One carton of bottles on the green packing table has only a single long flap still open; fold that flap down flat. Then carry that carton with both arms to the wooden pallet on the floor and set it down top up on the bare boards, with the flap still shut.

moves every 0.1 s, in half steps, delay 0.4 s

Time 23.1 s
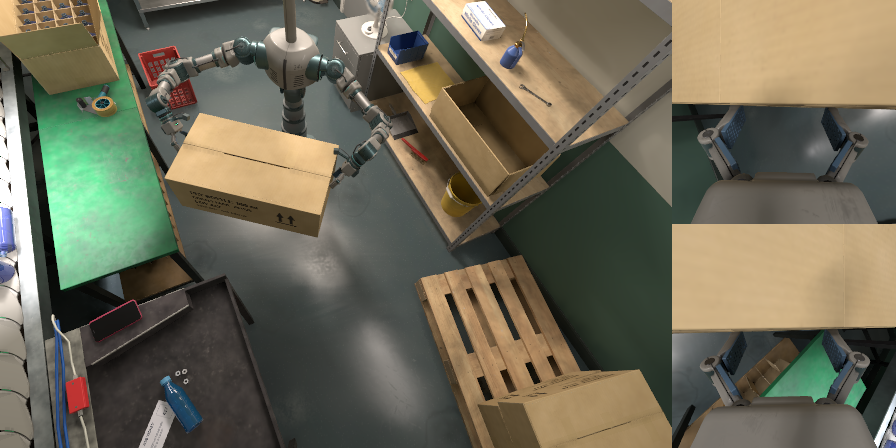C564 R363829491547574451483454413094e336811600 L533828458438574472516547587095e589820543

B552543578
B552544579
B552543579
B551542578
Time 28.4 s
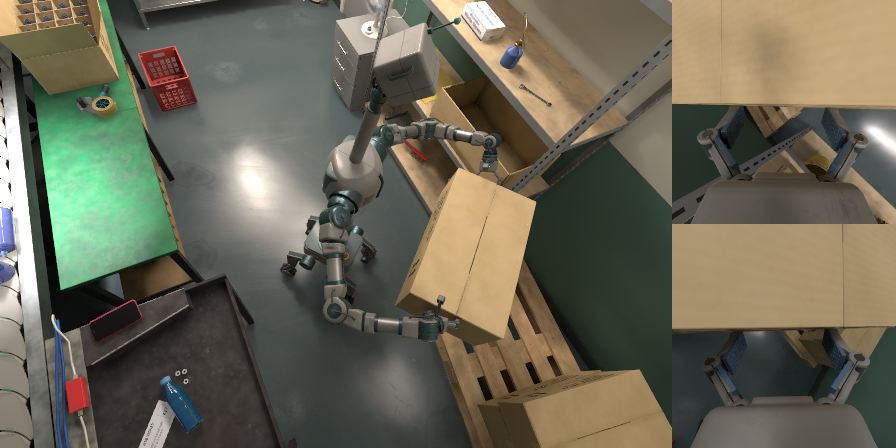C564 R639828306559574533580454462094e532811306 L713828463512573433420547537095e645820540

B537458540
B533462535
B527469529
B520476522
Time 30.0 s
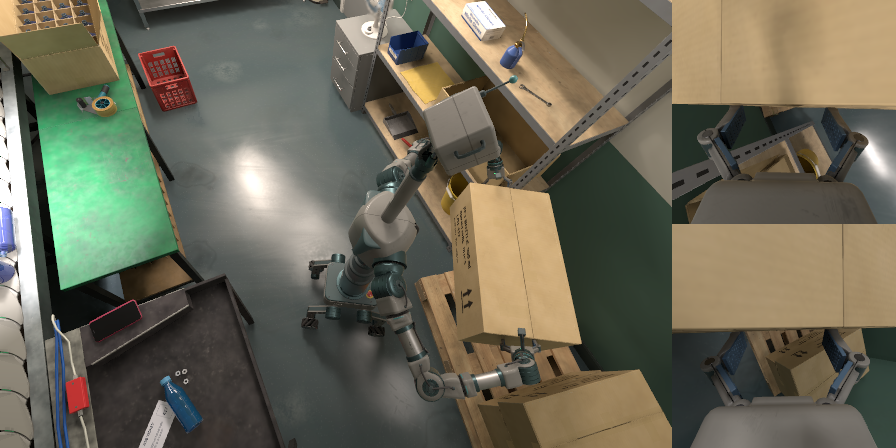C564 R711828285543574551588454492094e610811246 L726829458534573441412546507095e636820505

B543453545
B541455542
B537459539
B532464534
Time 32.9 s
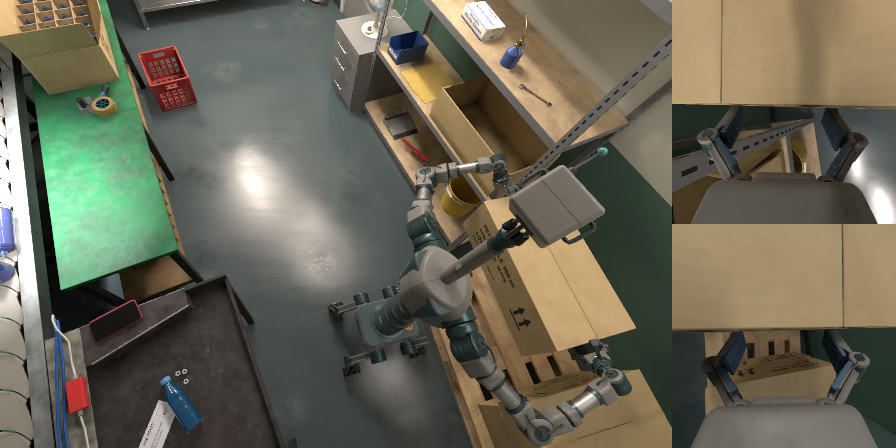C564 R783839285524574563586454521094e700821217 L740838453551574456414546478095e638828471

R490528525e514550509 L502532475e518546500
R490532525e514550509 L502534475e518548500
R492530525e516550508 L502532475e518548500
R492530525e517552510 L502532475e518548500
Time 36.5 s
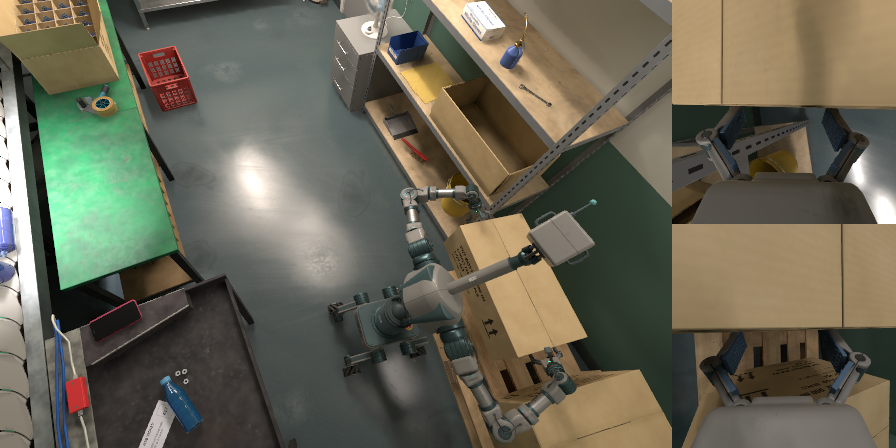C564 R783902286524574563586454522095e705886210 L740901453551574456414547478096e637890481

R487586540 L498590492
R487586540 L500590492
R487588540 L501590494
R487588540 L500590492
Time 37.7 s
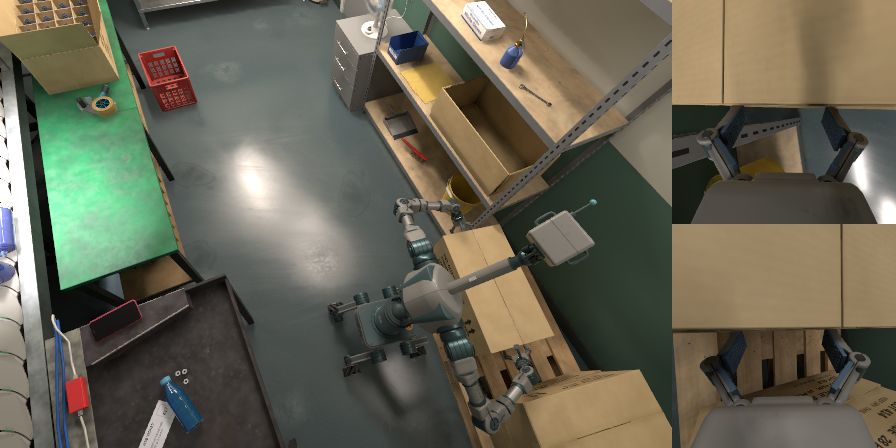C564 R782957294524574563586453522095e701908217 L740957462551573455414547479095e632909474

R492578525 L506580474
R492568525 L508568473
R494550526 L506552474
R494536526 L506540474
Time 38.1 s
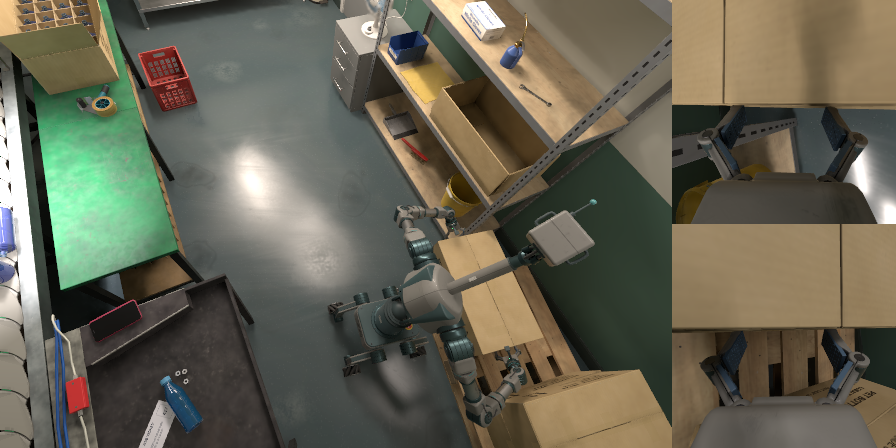C564 R781978294524574563586453522094e700918223 L739978463551573455414547479095e635919468

R494524526 L508526475
R492518527 L508520473
R492514525 L506514474
R492516525 L506516476
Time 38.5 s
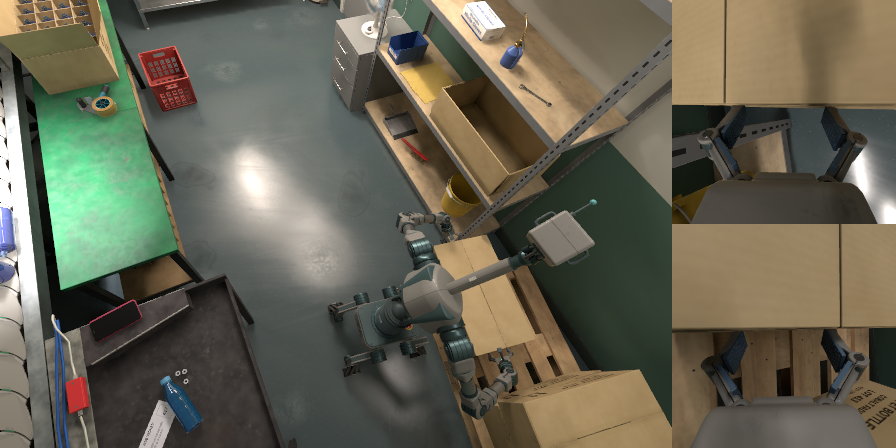C564 R781995294524574563586453522094e699926230 L739995462551574455414547479094e640926462

L506516476
R493514522500496502493 L506514476500504500493
R493510522500496502504
hold
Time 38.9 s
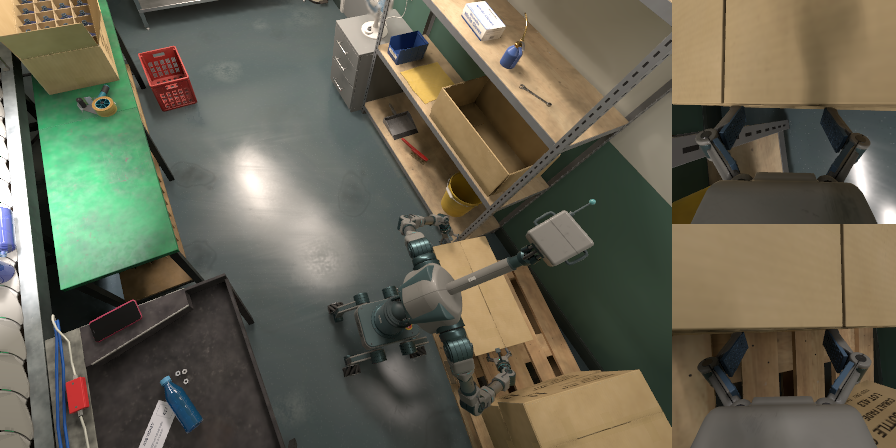C564 R781999295524573564586453521096e700928233 L739999462551573455414547478096e643928460

hold
L505508476499504502504
hold
hold
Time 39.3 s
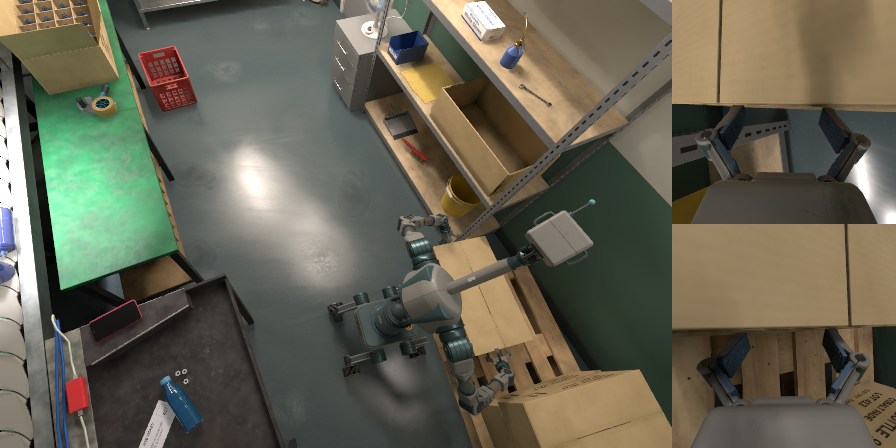C564 R781999295526572565585452519095e699929233 L739999462553572455415548477096e643929459

hold
R495506514499496502510 L503506485500506502510
R497504505 L500506492
R497500497 L501504494
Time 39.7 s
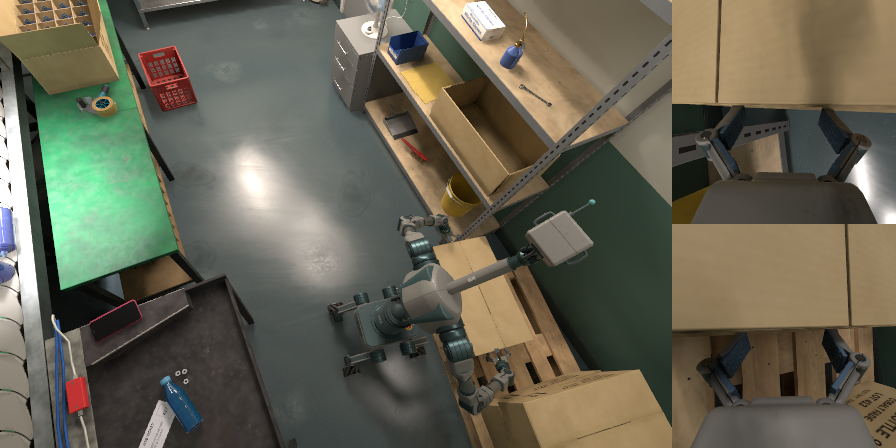C564 R781999295525572565586452520095e699929233 L739999462553572455415548477096e643929459

R493490489 L500502492500502502500
R487464481
R479438472
R470418477
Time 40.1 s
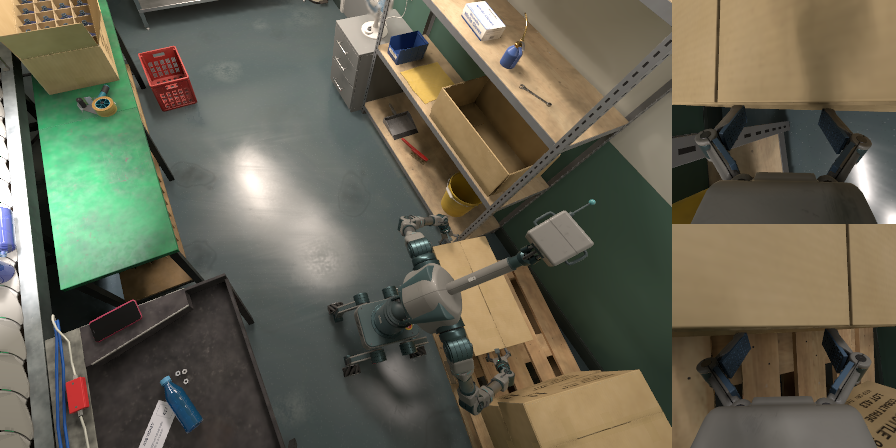C564 R781999294525572565586452520095e699929233 L739999462552572454415548478096e643929459

R472432488
R487466497
hold
hold
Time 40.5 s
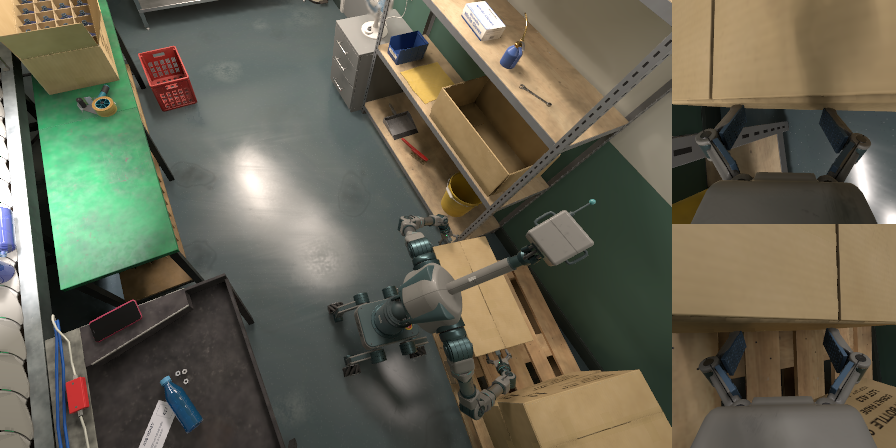C564 R778994291524572565586453521096e697924227 L739999462552572454415547478096e643929459

R500496498500500500500 L500496498500500500500
hold
L500496498
R498498500
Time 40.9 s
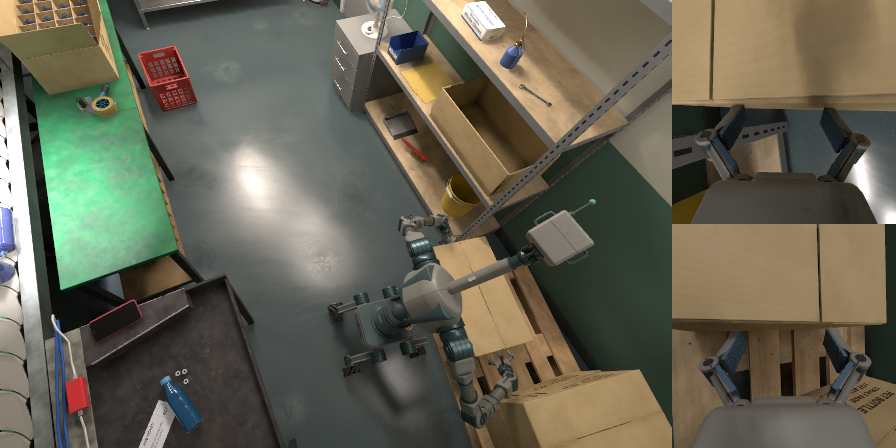C564 R775985290524573565586453521096e695919221 L739999462551572454414547478096e643929459

hold
R496490499
R491474496 L499498494
R482452494 L500498490500502500500
R472430496 L501498485
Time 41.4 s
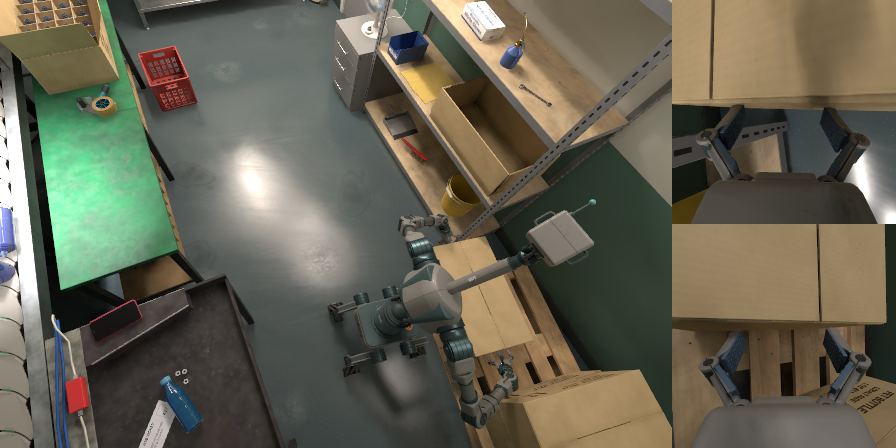C564 R775985289524573565586453521096e695918220 L739999462551572454414547478096e643929459

R465420508502500500500 L506498472
R460426528 L511498452
R456436546 L515496433
R456442558 L516496422
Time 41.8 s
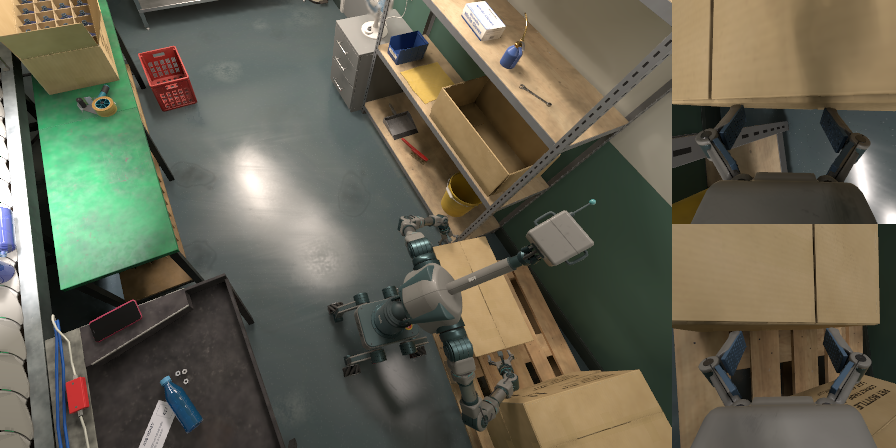C564 R773980289524573564586453521096e693914217 L739999462551572454414547478096e643929459

R457446562 L519496417
R459448559 L519496417
R466458547 L519494419
R478474528 L518494422
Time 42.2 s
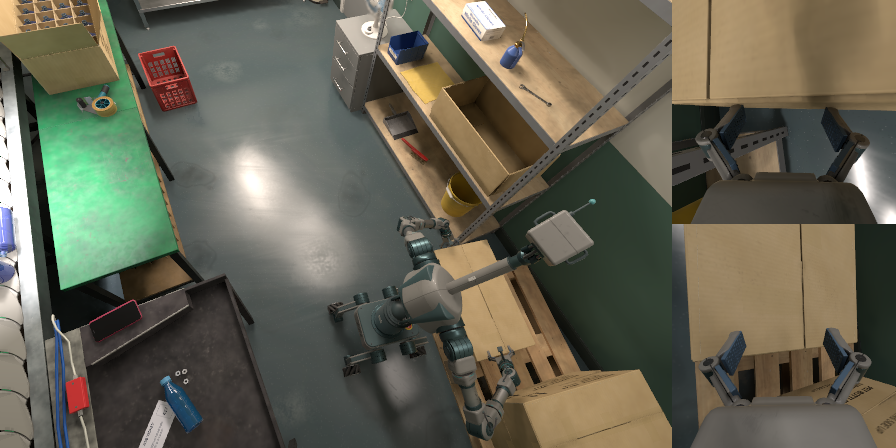C564 R765965295524572565586453521096e692903210 L741999455551573454414547478096e642930458

R489486513 L519494419
L519494419
R498496500 L516494428
L510492448
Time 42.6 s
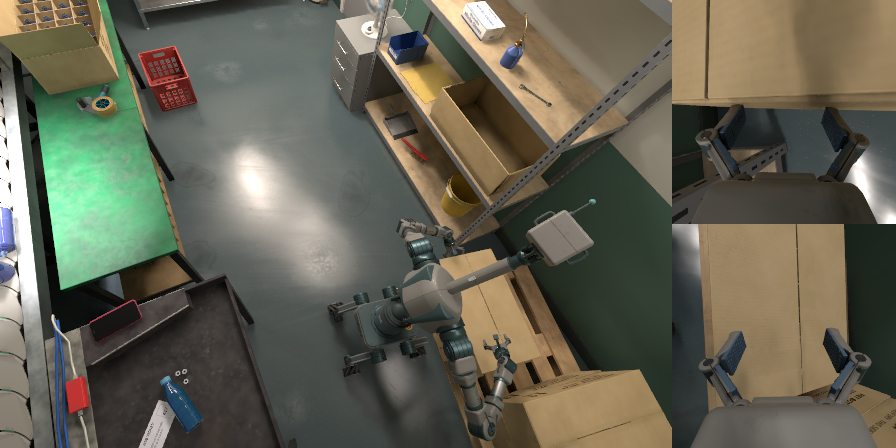C564 R756954307524573564586453521096e693903211 L745999439551573454414547479096e643933455

L501486477
L488476511
L476458528
L466436529e465472533
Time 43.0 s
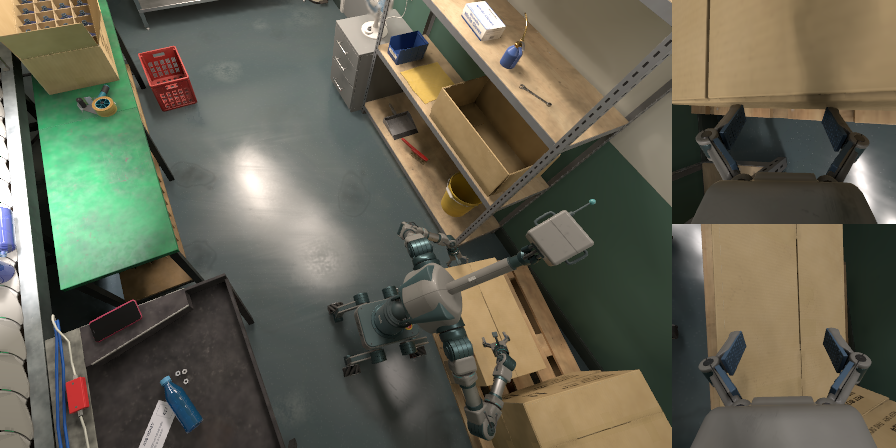C564 R755953309524572565586453521096e694903211 L748999424551572454414547479096e645935452

L460418520e458466539
L455410511
L454406507
L456402506
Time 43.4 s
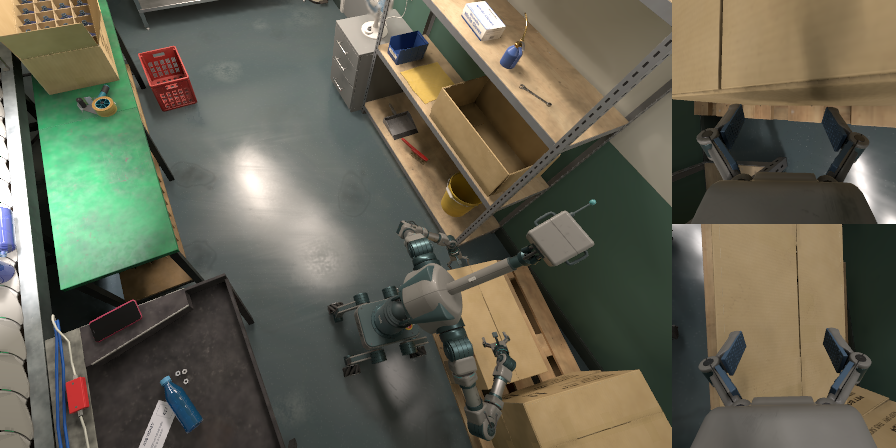C564 R755953309524572565586453521096e694903211 L746997424551572454414547479096e642933455

L462414505
L472438503
L482462502
L492482502
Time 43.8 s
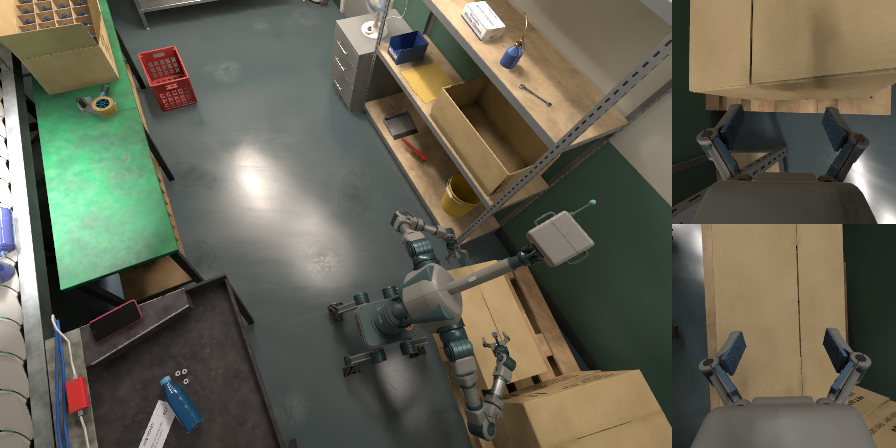C564 R755953309524572565586453521096e694903211 L737978427551572454414547479096e631923464

hold
hold
hold
hold
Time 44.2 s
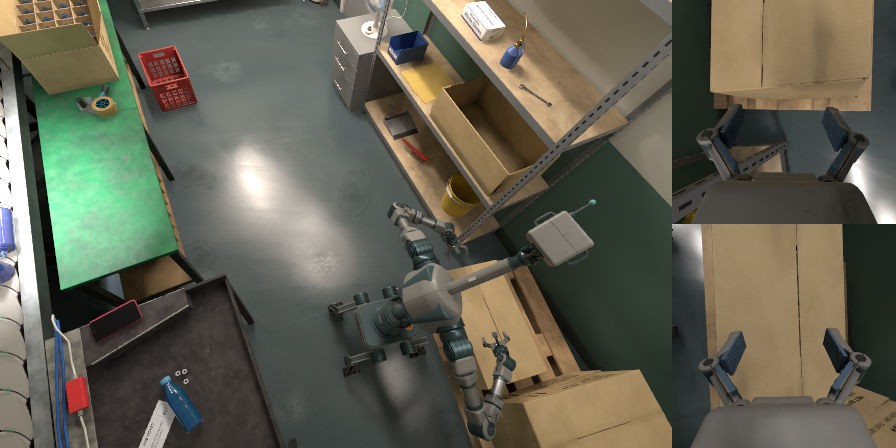C564 R755953309524572565586453521096e694903211 L731964428551572454414547479096e626913471

hold
L499496502
R500496500
hold
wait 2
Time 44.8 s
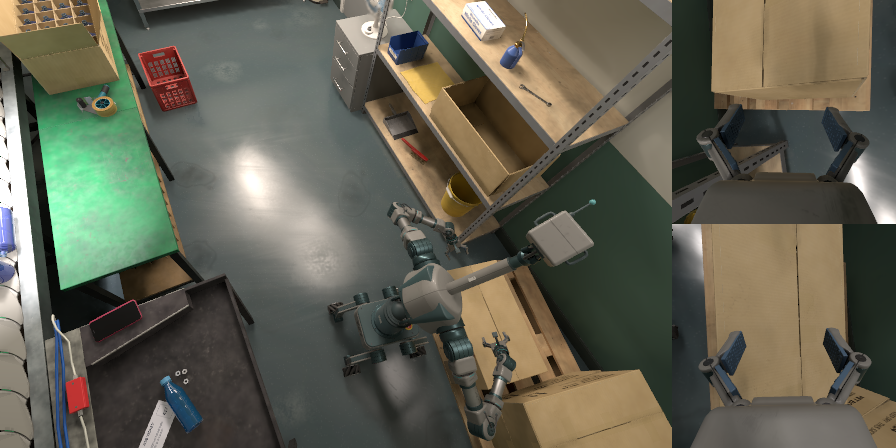C564 R755953309524572565586453521096e694903211 L731964428551572453414547479096e626913471

hold
hold
hold
hold
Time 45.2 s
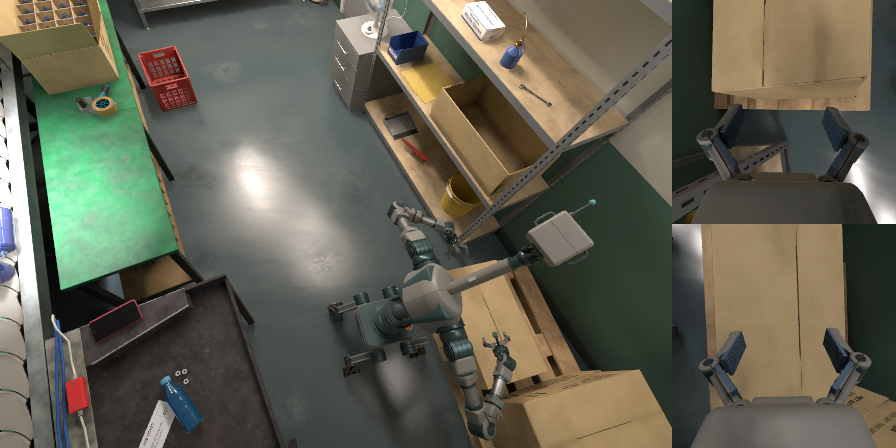C564 R755953309524572565586453521096e694903211 L731964429551572453414547479096e626913471

hold
hold
hold
hold
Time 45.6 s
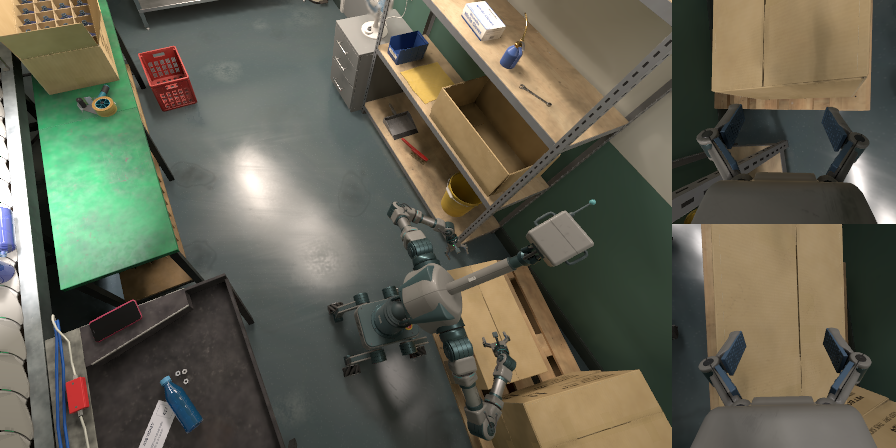C564 R755953309524572565586453521096e694903211 L731964429551572453414547479096e626913471

done
